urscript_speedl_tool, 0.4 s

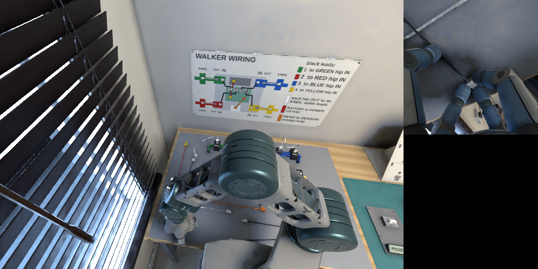R -75 785 211, 0 100 0, 12 0 -99, 69, tips 0 -70 157, 16 0 159, 0 18 158, -13 0 158. Base. Camera 804, 0 75 66, 100 0 0

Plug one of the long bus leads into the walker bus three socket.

speedl(in_tool([0.003, -0.010, -0.061, 0.00, 0.00, 0.00]), a=5)
rq_move(152)
set_thumb([0.000, 0.000, 0.000])
set_index([0.000, 0.000, 0.000])
set_middle([0.000, -0.001, -0.002])
set_ring([0.018, 0.000, -0.005])
set_base([0.000, 0.000, 0.000])
